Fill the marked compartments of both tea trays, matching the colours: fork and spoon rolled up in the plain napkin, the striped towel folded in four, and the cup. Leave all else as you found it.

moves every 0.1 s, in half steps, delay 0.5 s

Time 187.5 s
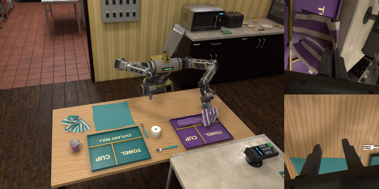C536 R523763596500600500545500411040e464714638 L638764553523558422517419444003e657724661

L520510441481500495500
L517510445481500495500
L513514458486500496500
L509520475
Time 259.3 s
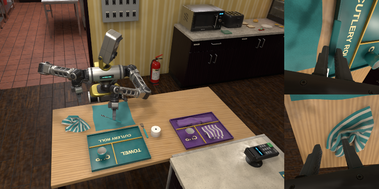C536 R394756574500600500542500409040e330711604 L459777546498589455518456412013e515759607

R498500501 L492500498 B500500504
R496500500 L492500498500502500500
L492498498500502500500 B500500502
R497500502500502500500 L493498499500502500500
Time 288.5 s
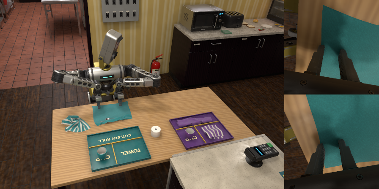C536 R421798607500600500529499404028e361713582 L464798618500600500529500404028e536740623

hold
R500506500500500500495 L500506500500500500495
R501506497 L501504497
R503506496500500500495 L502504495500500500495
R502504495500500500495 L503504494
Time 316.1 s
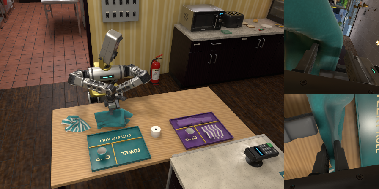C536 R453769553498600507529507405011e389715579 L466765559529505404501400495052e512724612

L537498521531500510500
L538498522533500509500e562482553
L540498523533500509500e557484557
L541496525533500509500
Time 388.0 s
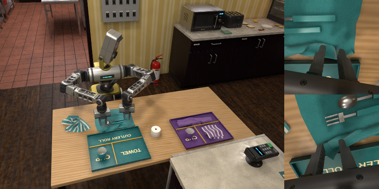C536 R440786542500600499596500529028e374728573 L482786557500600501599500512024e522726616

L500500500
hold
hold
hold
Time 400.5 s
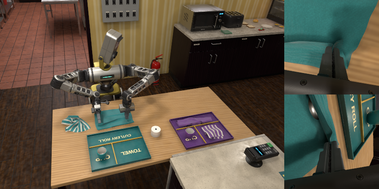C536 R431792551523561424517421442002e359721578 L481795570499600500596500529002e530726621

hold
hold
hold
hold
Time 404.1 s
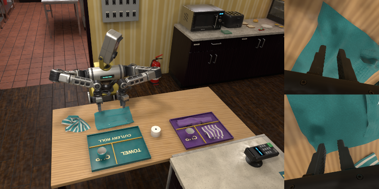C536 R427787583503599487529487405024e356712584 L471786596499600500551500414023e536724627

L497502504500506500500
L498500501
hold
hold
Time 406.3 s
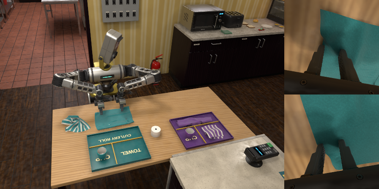C536 R428798588500600500528500404028e361718579 L469798600500600500529500404028e535730624

R500508500
L500506500
R500506500500500500495 L500506500500500500495
R501506497 L501506497
R502506495500500500494 L502506495500500500495
R501506493 L503504494
R501506493500500500495 L503504494500500500495
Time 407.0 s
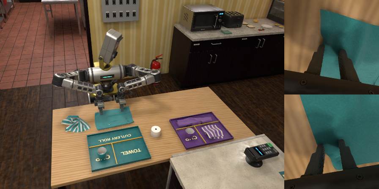C536 R428799588500600500528500404028e361718579 L469799600500600500529500404028e535731624

R501506493 L503504494
R502506495500500500496 L502504495500498500495
R501506493 L501506493
R501506493500500500497 L502504492500500500497
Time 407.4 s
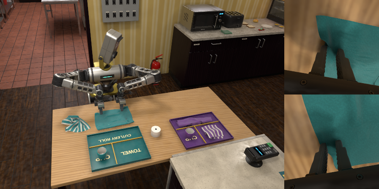C536 R429799588500600500528500404017e361718579 L469799599500600500528500404019e535731624

R501506493
R502506495500500500497 L503506494500500500497
hold
hold
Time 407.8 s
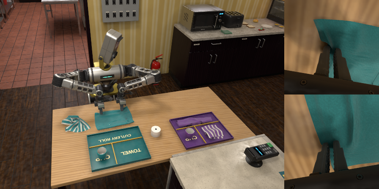C536 R429799587500600500529500404009e361718579 L469799598499600500529500404009e535731624

hold
R500506500 L501504502
R499504503501500502504 L500502504501500497504
R499500510 L497498511
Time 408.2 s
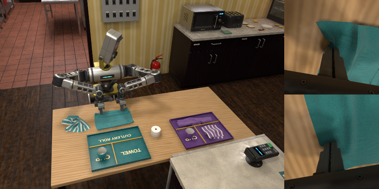C536 R429799586501600500528500404001e362719579 L469799597499600500529500404002e535731624

R495496516 L494496517
R493496525498500501500 L493494525
R492496530 L492496530
R490498535 L489498534
R488498536 L488498536
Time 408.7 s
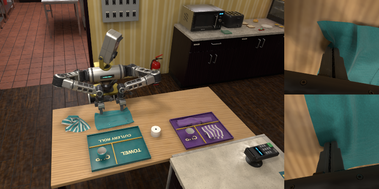C536 R429798587500600500529500404001e362718579 L469798599500600500529500404002e535731624

R490498535 L490498535
R493496532 L491496533
R494488522 L494488522
R496480509 L496478509
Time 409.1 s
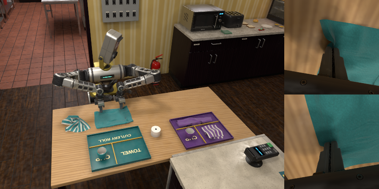C536 R427798593499600499529500404001e362717580 L467798605500600500529500404002e535730624

R500470496 L501470497
R504464486 L504464486
R507460480503500501500e491486512 L507460480503500501500e501480511
R507460475505500502500 L507460475504500500500
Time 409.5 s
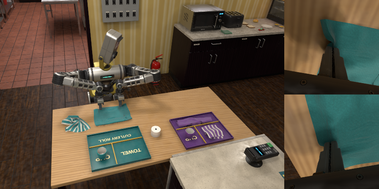C536 R425796600500600499529499404001e361715581 L465796611500600500529500404002e534728624

R509460472505500502500 L509460472505500502500
R509460467505500502500 L509460467505500502500
R510460465506500503500 L512460464505500502500
R511464462508500502500 L511462462507502501500
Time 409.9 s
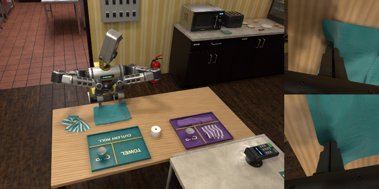C536 R426789597499600500529500404001e359713583 L465789609500600501529501404002e535725626

R513470458508500502500 L513470458508500502500
R513474454506498503500 L513474454508500502500
R514476451506498503500 L514478451508500502500
R515480448508500502500e524500493 L515480448508500502500e483496486
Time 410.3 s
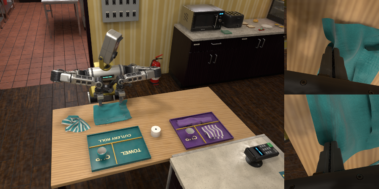C536 R428779589498600506528506404001e358712583 L468778601499600506529506404002e535723627

R516482450508500502500 L516482450507500501500
R514482455505500502500 L514482455505500502500
R509486467503500501500 L509486467
R506492478503500501500 L506492478503500501500
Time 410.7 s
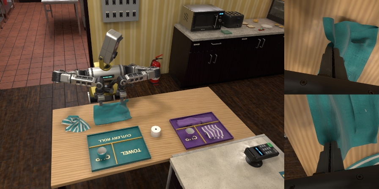C536 R431773580496599511529511405001e362713582 L471773592497599512528512405002e533723625

L503496489
R501500497
hold
hold
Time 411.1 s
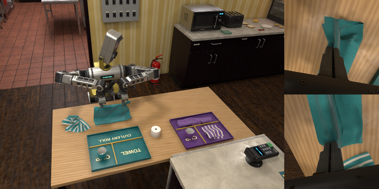C536 R434770571495599516529517406001e367713580 L474769582496599516528517406002e529723622

hold
R502498492 L502498492
R505496481503500501500 L505498481503500501500
R510494465505500502500 L510496465505500502500
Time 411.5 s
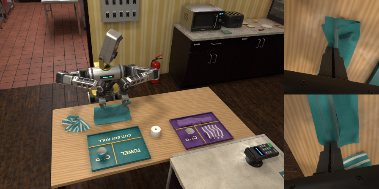C536 R434769570495598516529517406001e368714580 L474769581496598517528517406002e528723621

R514492451505500502500 L515494453505500502500
R517492445505500502500 L515492446505500502500
R517494445505500502500 L514494444504500503500
R516504447505500502500 L515502446504500503500e462504478
R514512451505500502500 L516512450505500502500
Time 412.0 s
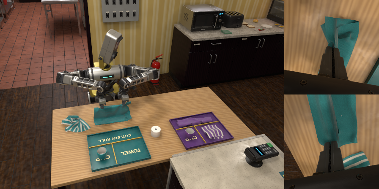C536 R435769567494598518528519406001e371715579 L475769579495598518528519406002e526724619

R513522454 L513522454
R512528456503500501500 L512530456502500499500
R512532461 L511532459503498501500
R510534465501500502500 L509532463
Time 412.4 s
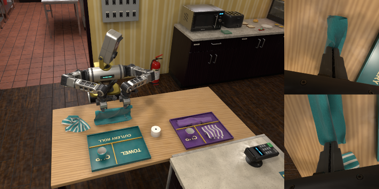C536 R439767555493597522528523407001e381718577 L478767567493597522528523407002e519725614

R508534470 L508534470500500500500
R507534475 L508534477
R505536481500500500500 L505536481
R505536484 L505536484
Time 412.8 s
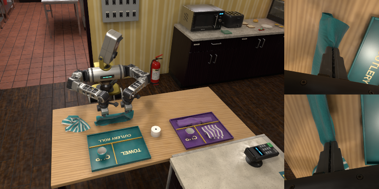C536 R442772545493596526528527408001e390724575 L481772557493596525528527408002e510730609

R504534486 L504534486
R503532489 L503530489
R502528492 L502528492
R503524494 L502524495
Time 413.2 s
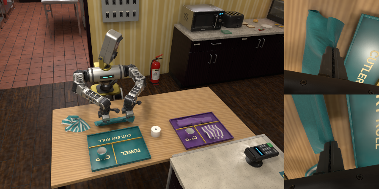C536 R444780539492596526528527408001e397730575 L483780551492596526528527408002e504735606

R503516496 L503518496
R501510497 L501512497
R499506498
hold
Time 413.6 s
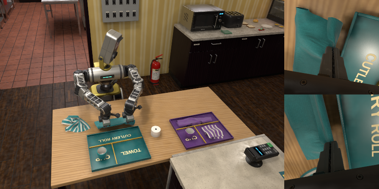C536 R444787536492596526527528408001e400735575 L484787548492596526528527408002e501739604

hold
hold
R500500500500500500521 L500500500500500500520
hold
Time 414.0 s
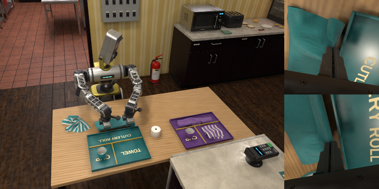C536 R445790536492596526528527408001e401737575 L484790547492596526528527408002e500741604

hold
hold
hold
hold
hold
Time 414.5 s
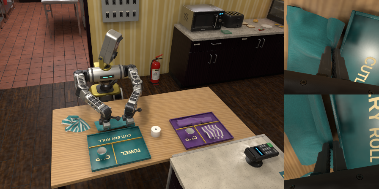C536 R445790536492596526528527408022e401737575 L484790547492596526528527408022e500741604

hold
R500494500497500499500 L500494500
R500488500 L500488500497500499500
R500480500494500497500 L500480500492500498500
R500472500491500496504 L500474500489500497506e532472512
R488462502489500497500 L493476508489500497500e535466513
R477458508489500497509e448454502 L486482519489500497517e545472518
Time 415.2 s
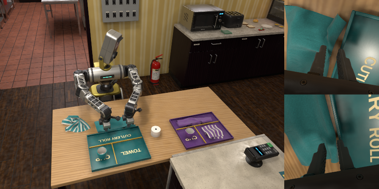C536 R445790536492596526528527408022e400736575 L484790547492596526528527408022e500741604

R465454515491500496500 L476492534489500497500
R454450521492500498509 L466500546486500496514
R445448521492500498500 L462506551486500496500
R445448524494500497500 L461508554487500498514
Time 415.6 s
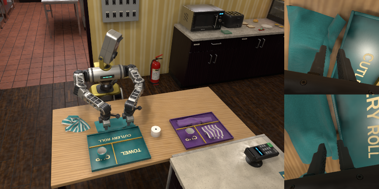C536 R444785536494598521528522406026e394731574 L484786547494598520528521406028e506735606

R446450523494500497500 L462506551489500497500
R450454521495500498512 L466506546489502497503
R463466516496500500500 L474506535492502498500e510486510
R478480510497500499500 L483504523496500500500
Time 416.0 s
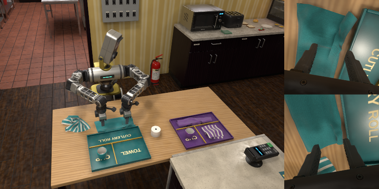C536 R436775539496599513529514405044e378721576 L478785555497599510529511405055e518731612

R489490504 L492502511
L497500504500500500500
hold
L500500500
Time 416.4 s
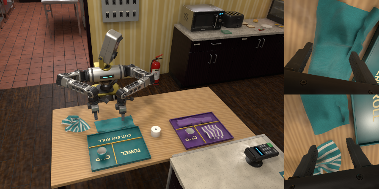C536 R425765544498600508529508405056e365715580 L470786566500600501528501404072e522729615

hold
L500506500
L500514500
L500526500
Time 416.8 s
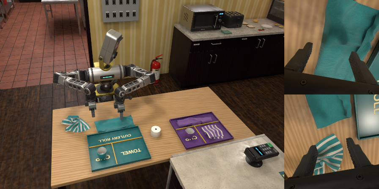C536 R422763545499600507529507404056e363715580 L468786568500600500529500404072e523728616

L498534501
L498536501
L498534501
L500528500
L500520500
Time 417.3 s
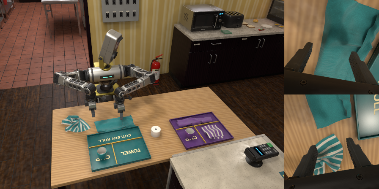C536 R423763545498600507529507405056e363715580 L468788568500600500529500404072e523730615

L500512500
L500508500
hold
hold
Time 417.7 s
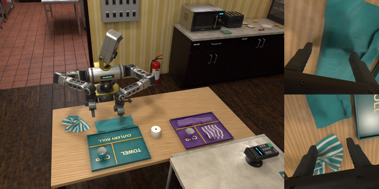C536 R423763545498600507529507405056e364715580 L468796568500600500529500404072e523733614

hold
hold
L500500500500500500496
hold
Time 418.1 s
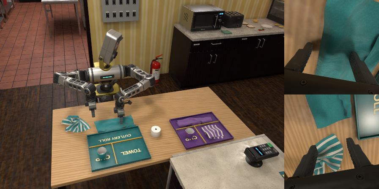C536 R423763545498600507529507405056e364715580 L468799568500600500529500404072e523735614

L500500500500500500495
hold
L500500500500500500496
hold
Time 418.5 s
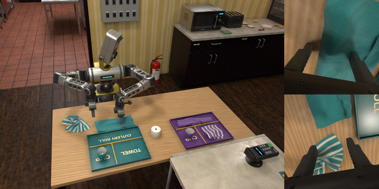C536 R423763545498600507529507405056e364715580 L468799568500600500529500404068e523734614

L500500500500500500496
hold
L500500500500500500496
hold
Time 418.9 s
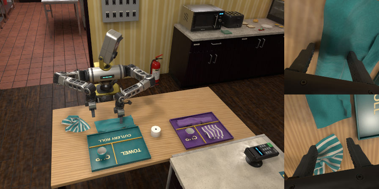C536 R423763545498600507529507405056e364715580 L468799568500600500529500404059e523734614

L500500500502500499496
hold
L500500500500500500497
hold
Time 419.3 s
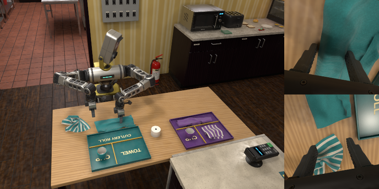C536 R423763545498600507529507405056e364715580 L468799568500600500529500404051e523734614

hold
hold
L500500500500500500496
hold
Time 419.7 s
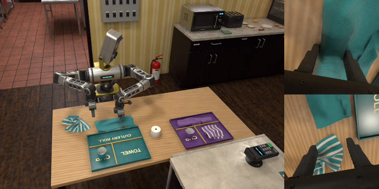C536 R423763545498600507529507405056e363715580 L468799568500600501529500404044e523734614

L500500500500500500496
hold
hold
hold
L500500500500500500496
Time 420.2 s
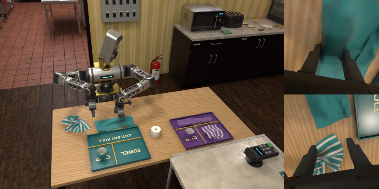C536 R423763545498600507529507405056e364715580 L468798568500600500529500404040e523734614

hold
L500500500500500500496
hold
hold
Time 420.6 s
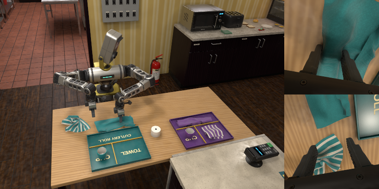C536 R423763545498600507529507405056e364715580 L468798568500600500529500404037e523734614

hold
L500500500500500500496
hold
L500500500500500500496
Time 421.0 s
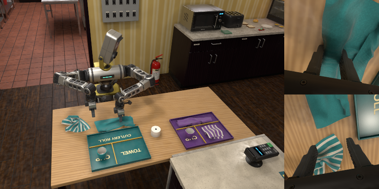C536 R423763545498600507529507405056e364715580 L468798568500600500529500404029e523734614

hold
L500502500500500500496
hold
hold
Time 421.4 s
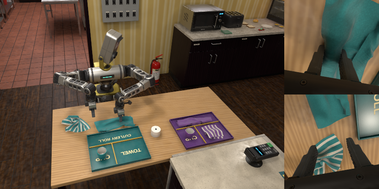C536 R423763545498600507529507405056e364715580 L468798568500600500529500404027e523734614

hold
hold
hold
hold
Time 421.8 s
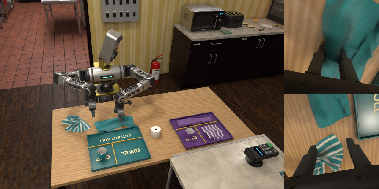C536 R423763545498600507529507405056e364715580 L468798568500600500529500404027e523734614

L500500500
hold
hold
hold
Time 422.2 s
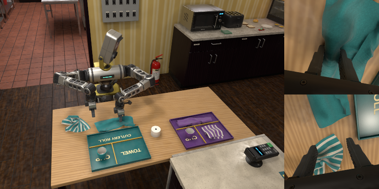C536 R423763545498600507529507405056e364715580 L468798568500600500529500404027e523734614

hold
hold
hold
hold
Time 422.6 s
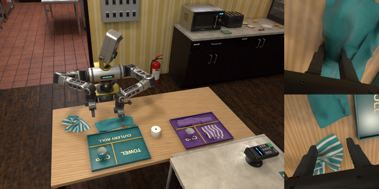C536 R423763545498600507529507405056e363715580 L468798568500600500529500404027e523734614

hold
hold
hold
hold
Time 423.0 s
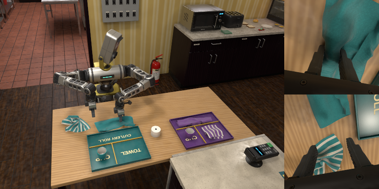C536 R423763545498600507529507405056e364715580 L468798568500600500529500404027e523734614

hold
hold
hold
hold
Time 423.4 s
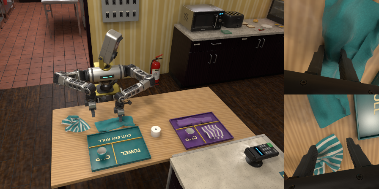C536 R423763545498600507529507405056e364715580 L468798568500600500529500404027e523734614

L500496500
L500490500497500499500
L499482498495500498500
L499476498492500498500e501478506
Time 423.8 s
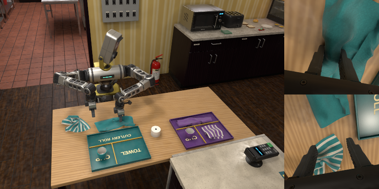C536 R423763545498600507529507405056e364715580 L468798568500600500529500404027e523734614

L500472500489500497500
L501470497484500495500
L502468495475500493500
L502468492470500492500
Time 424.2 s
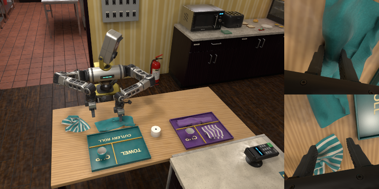C536 R423763545498600507529507405056e364715580 L468796568501600498529498404027e523733614

L502470495468500493500
L502470495468500493500
L502470492467500491500
L502470492469500490500e498470513
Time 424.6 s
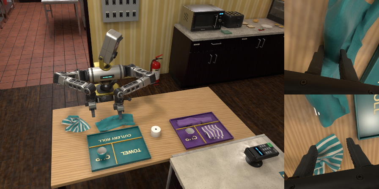C536 R423763545498600507529507405056e363715580 L468789567506598483528482406027e524728617

L502474492469500490500e497472511
L502476492467500491500e495478507
L503478489467500491500
L505480488469500490500
